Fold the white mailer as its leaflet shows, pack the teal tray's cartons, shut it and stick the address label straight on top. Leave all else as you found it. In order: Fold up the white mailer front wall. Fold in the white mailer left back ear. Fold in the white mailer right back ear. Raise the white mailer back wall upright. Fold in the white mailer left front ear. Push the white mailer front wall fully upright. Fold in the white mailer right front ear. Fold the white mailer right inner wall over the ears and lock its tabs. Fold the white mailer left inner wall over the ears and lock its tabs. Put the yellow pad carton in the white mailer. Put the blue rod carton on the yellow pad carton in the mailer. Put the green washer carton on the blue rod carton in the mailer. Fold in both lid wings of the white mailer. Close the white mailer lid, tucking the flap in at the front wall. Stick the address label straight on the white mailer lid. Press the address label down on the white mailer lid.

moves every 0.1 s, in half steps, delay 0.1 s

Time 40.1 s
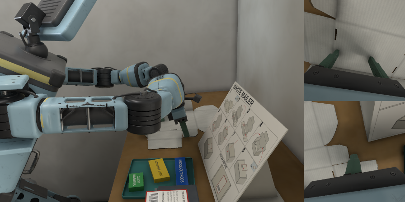C520 R527619481525597499496500400000e491562409 L504623540500600499493499400090e435578573

R499504496
R501504496
R503506497
R502508501
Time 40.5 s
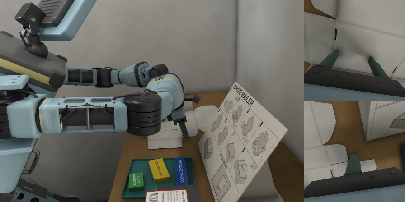C520 R526619480525597499496500400000e491562407 L504623540500600499493499400090e435578573

R502510501
R504510501
R504510501
R502510501
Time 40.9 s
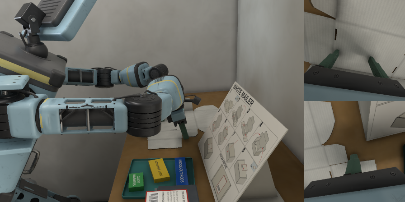C520 R526621480525597499496500400000e491563407 L504623540500600499493499400090e435578573

R502510501
R504510501
R504510501
R504504501
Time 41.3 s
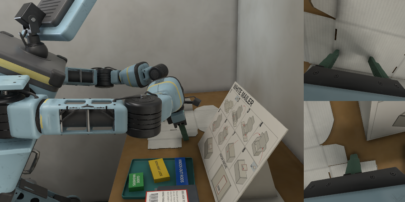C520 R526622480525597499496500400000e491564407 L504623540500600499493499400090e435578573

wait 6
R503502505
R504502507
R504502509
R504504507
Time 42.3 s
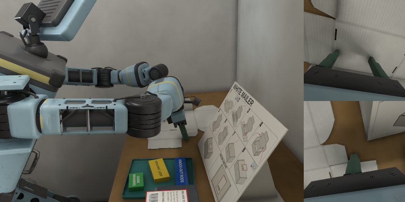C520 R526622480525597499496500400000e491564408 L504623540500600499493499400090e435578573

R504504509
R502504510
R502504500
hold
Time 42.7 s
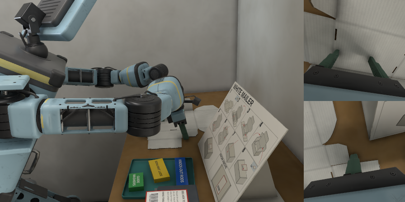C520 R526622482525597499496500400000e491564409 L504623540500600499493499400090e435578573

hold
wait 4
R503502503
R504502507
R504502509
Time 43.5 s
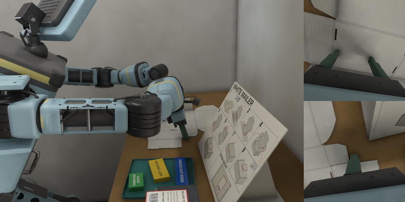C520 R526622481525597499496500400000e491564409 L504623540500600499493499400090e435578573

R504502509
R504502507
R504504507
R504504507
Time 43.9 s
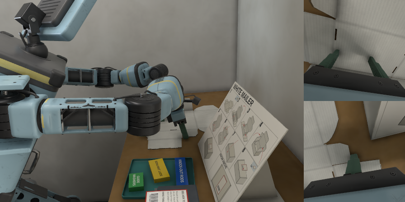C520 R526622483525597499496500400000e491564410 L504623540500600499493499400090e435578573

R504504509
R505504511
R504504501
hold
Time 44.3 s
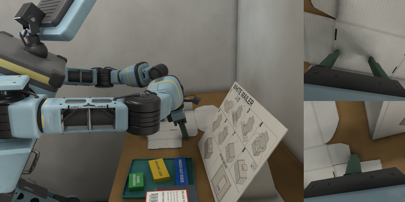C520 R526622484525597498496499400000e491564412 L504623540501600499493499400090e435578573

R502504501500500500500
R502502501
hold
hold
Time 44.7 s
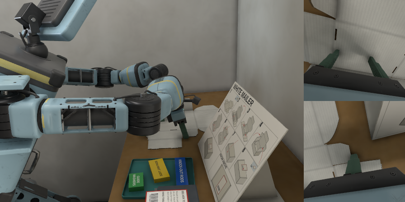C520 R526622483525597498496499400000e491564411 L504623540500600499494499400090e435578573

R503504505
R502502510
R503492512
R503478514
R504468517
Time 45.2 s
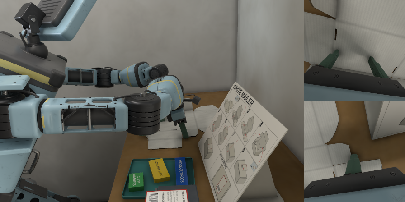C520 R526621484525597497496498400000e491564412 L504623540500600499494499400090e435578573

R504466517
R502482500
R501504479 L500538500
R502530477
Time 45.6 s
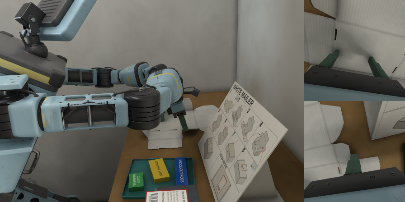C520 R526615485525597498496499400000e491561412 L504623540501600499494499400090e435578573

R504544491
R504534507
R504512517
R503488522e499488519
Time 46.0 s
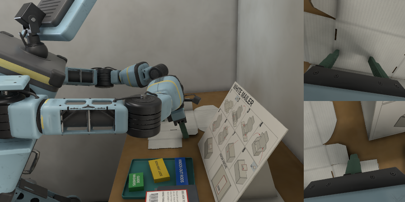C520 R526621482525597498496499400000e491565410 L504623540501600499494499400090e435578573

R505470521e500476518
R506460532504498499500
R506462542508498500500
R504470550513498501500
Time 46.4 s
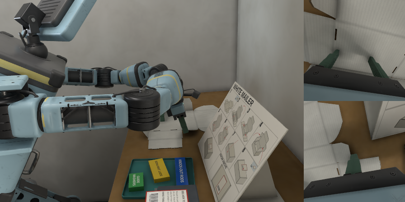C520 R527615486525597498496499400000e491561414 L504623540501600499494499400090e435578573

R505484554516498500500
R506502556516498500500
R507506552514500499500
R506510550510500500500
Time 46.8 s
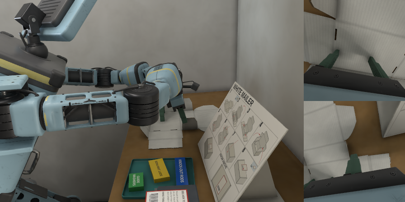C520 R527610495525596507497508400000e490560419 L504623540501600499494499400090e435578573

R506516548506500500500
R505526546
R504534540e485508541
R505538530
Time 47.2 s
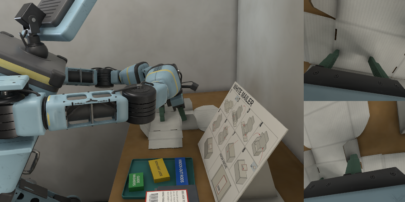C520 R528613506526596513496515401000e488562427 L504623540501600499494499400090e435578573

R505536519
R504524509
R503506503500500500510
R503478503495500497509
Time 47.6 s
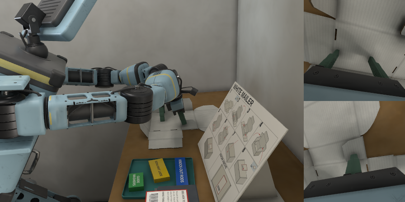C520 R528619511526596513496515401000e485565432 L504623540501600499494499400090e435578573

R505452505493502496513
R505444505491502496500
R508448498488502495519
R514462482488502495500
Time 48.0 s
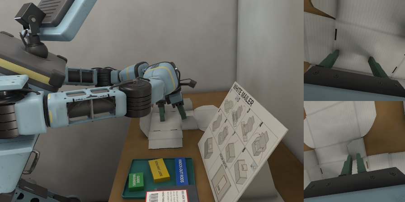C520 R528610511529595509496510401014e485560435 L504623540501600499494499400090e435578573

R522478464490502494517e510476481
R529490451490502494500
R529500451491502496493
R520522472493502498500
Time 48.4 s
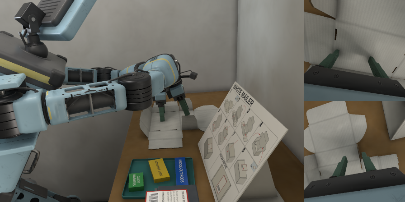C520 R531604504533594501495502400045e486554432 L504623540501600499494499400090e435578573

R509544496498500499484
R504554507
R506552507
R505534505
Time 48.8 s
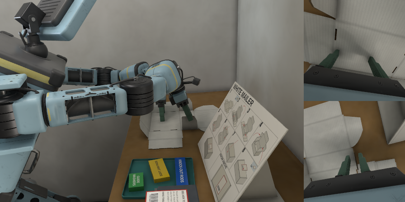C520 R534611501535594498494500400025e487558430 L504623540501600499494499400090e435578573

hold
hold
R502502501499500502475
hold
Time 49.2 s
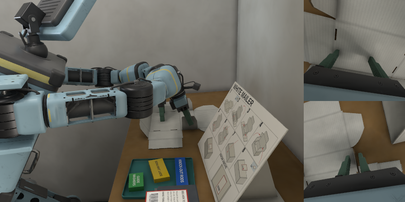C520 R534615501535594498494500400025e486561431 L504623540501600499494499400090e435578573

R505504503500500500500
R505504503
hold
hold
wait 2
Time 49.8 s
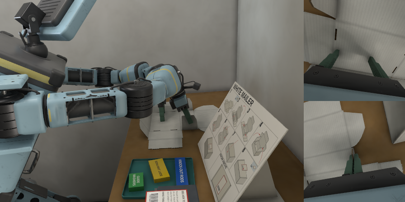C520 R534615502534594498495500400002e486560432 L504623540501600499494499400090e435578573

R485494500500500506505
R465484500499500513500
R450480504499500519500e502482493
R442486506500498523500 L502536501
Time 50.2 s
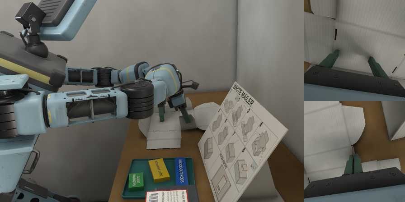C520 R530613501531595498493500400003e487560430 L504623539500600499492499400089e435577573

R438496509501496522500
R435504512501496520500
R435516512501496520505
R439528511501494520500
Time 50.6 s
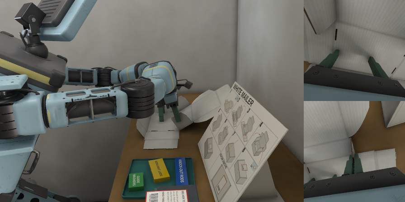C520 R520611501522598498492500400003e487559429 L504623539500600499490499400089e435578573

R449538511
R461544508
R471548507
R479546507
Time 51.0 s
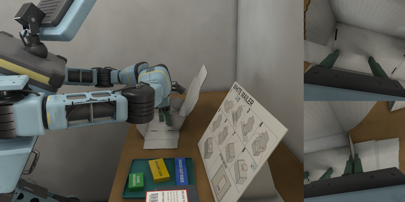C520 R511616502517599499493500400004e487563428 L504623539500600499490499400089e435578573

R489536505500498506500
hold
R499518504
hold
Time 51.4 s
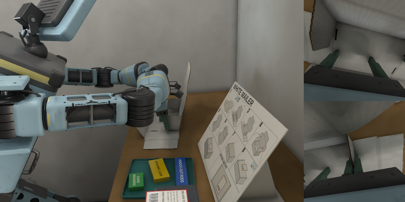C520 R509620502516599499493500400003e487565427 L504623539500600499490499400089e435578573

hold
R501522504
R501528504
R501528504 L503538503
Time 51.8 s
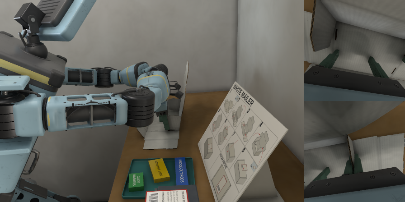C520 R509620502516599499493500400004e487565428 L504623539500600499490499400089e435578573

R503524503
R504526501
R504526501
hold
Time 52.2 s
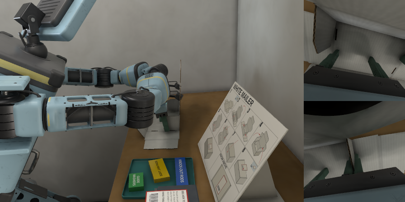C520 R508622502516599499493500400003e487566428 L504623539501600499491499400089e435578573

hold
R505526503 L500510506500494502479
R505528503 L494482508
R504530501 L494454508
L491434506502498500475
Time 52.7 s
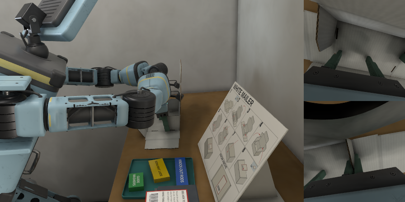C520 R509622503515599499494500400003e487566428 L503620540500600500492500400068e435577574

L484434510e495452522
L474438519502500500475e483440537
R502532500 L455454536e460448553
L436478551502500500477e439466563
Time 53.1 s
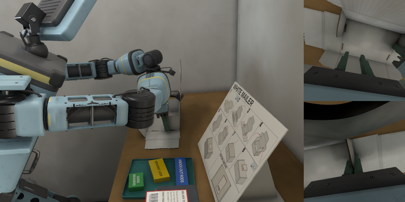C520 R509622503515599499494500400003e487566428 L497606543501600501493502400030e433568579

L428492559504500499500e429482561
L428498559504500499484
L439512552504502499500
L453530545503502497500
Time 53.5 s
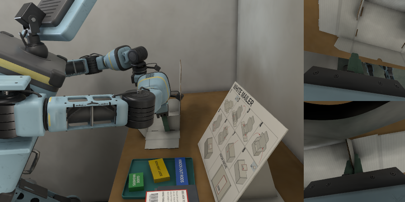C520 R509622503515599499494500400003e487566428 L483603554502600504493504400000e418563593

L476558529503500497500
L498576517503500495500
L518562522501500487500
L529534534499502478500
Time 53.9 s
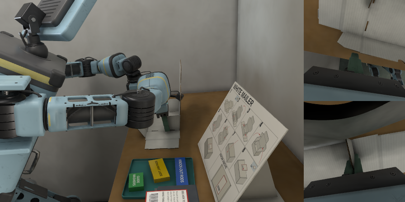C520 R509622503515599499494500400003e487566428 L477616561507600507492507401000e408567597

L542514537490502476500
L552506528481500480500
L555504515477500498500
L557504504475500515500e554496478
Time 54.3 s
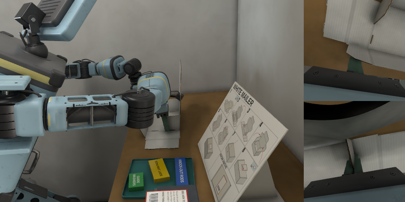C520 R509622503515599499494500400003e487566428 L486618568522598497493498400000e402570599

L557502482478502526500e583496461
L555502464485504531500
L541502440494506532500
L524502430502504533500
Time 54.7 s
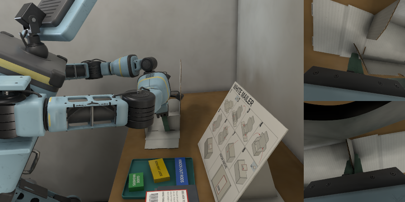C520 R509622503515599499493500400003e487567428 L497618562502598483492483402000e418570591

L502504434511504528500
L484504442518504522500
L473504457518502514500
L472502472516500508500
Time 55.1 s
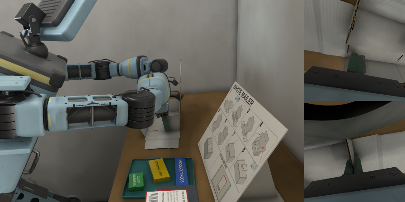C520 R509622503515599499493500400003e487567428 L496618550484598490492489401000e432569580

L483502488
L497504497502500501500
hold
hold
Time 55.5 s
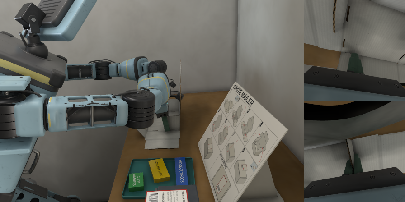C520 R509622503515599499494500400003e487567428 L492618546481598498492496400000e433569579

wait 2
L503504503
L505506505
hold
L504504501
hold
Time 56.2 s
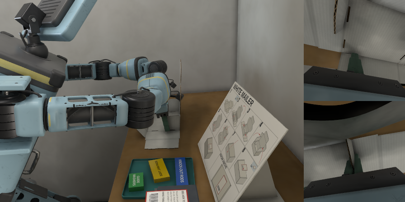C520 R509622503515599499494500400003e487567428 L493619546481598498492496400000e433569579

hold
L509474496500512492500e498480507
L516446490500524482500
L518436489500528477500
L516442490499528480510
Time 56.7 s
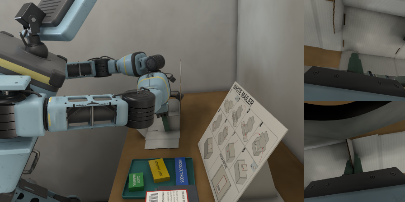C520 R509622503515599499494500400003e487566428 L494611545490599500481498402000e432565580

L516458496499530486509
L514478505499534494520
L513492509500536498500
L511500512500534500518
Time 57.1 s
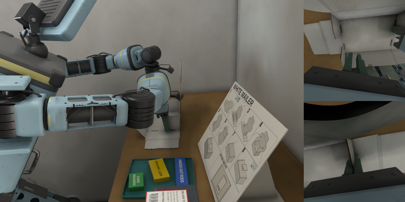C520 R509622503515599499494500400003e487566428 L497602544499600500457500410019e431561582

L510504514500536500500
L510504514500536500511
L510504514499534502500
L510504514499534502511e502490500
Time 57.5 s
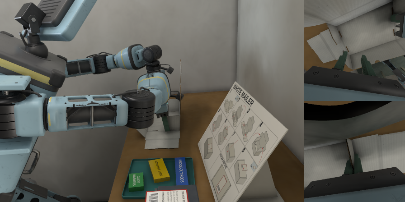C520 R509622503515599499494500400003e487566428 L498602547500600500434500425042e431561582

L512504514500536500500
L512502514500536500511
L510504514500536502500
L510504514500536500511
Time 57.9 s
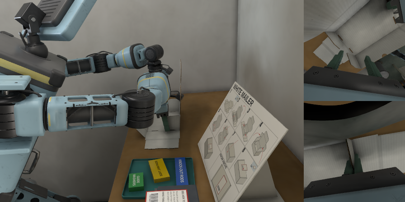C520 R509622503515599499494500400003e487566428 L500602550499600500416499446065e432560582

L510504514500536500500
L510504514500536500511
L512502514500536502500
L512502514500534502511
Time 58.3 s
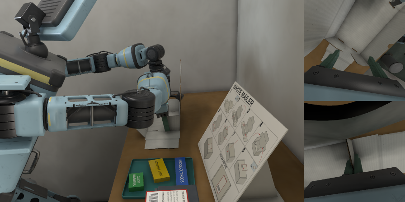C520 R509622503515599499494500400003e487566428 L502603552499600500404499471087e432559582

L510504514498534500500
L510504514498536500511
L510504514500536500500
L509504512500532500500
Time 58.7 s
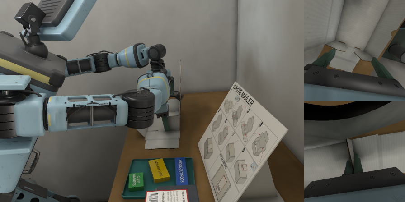C520 R509622503515599499494500400003e487566428 L503603555499600500400499495110e432559581

L506504509500520502500
L505502505
hold
hold
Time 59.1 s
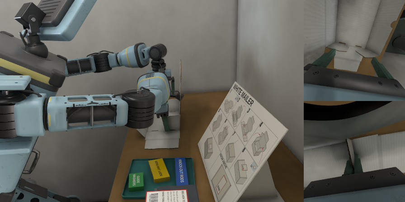C520 R509622503515599499494500400003e487566428 L504603556498600500401498510110e433559581

L498514500e495498505
L494524501
L495526503
L495528503500498500500
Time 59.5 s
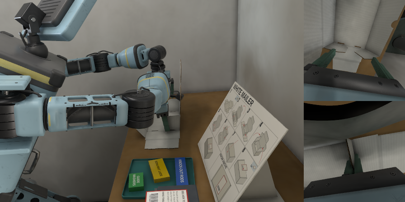C520 R509622503515599499494500400003e487566428 L503605556498600501401498510110e432559582

L499528502
L504528501
L515528500
L520528499499500494495
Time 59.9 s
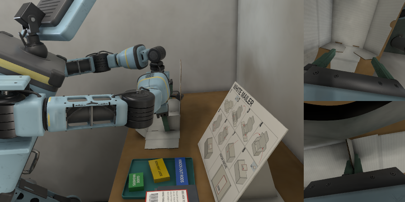C520 R509622503515599500494501400003e487567428 L501605557496600501401496510110e432559582

L520528499
L516530500498498492493
L515530500
L515532500499500494493
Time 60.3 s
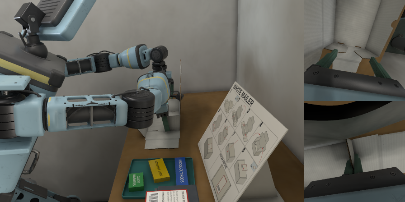C520 R509622503515599500494501400003e487567428 L504605556496600501401496509099e434559580

L515532500499500494500
L513532503499498494494
L511534503
L511534501499500494494
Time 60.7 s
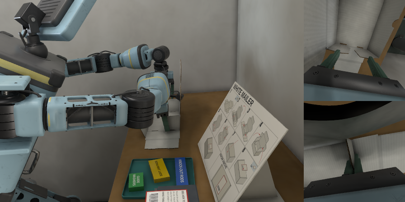C520 R509622503515599500494501400003e487567428 L506605556496600501401496509085e435559578

L509534502
L507534502499500496495
L507534502
L507534502500498498490
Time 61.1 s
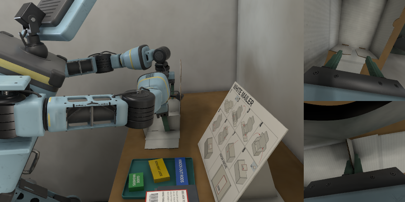C520 R509622503515599500494501400003e487566428 L508606556498600500401498510072e436559578

L503534503
L497536505
hold
hold
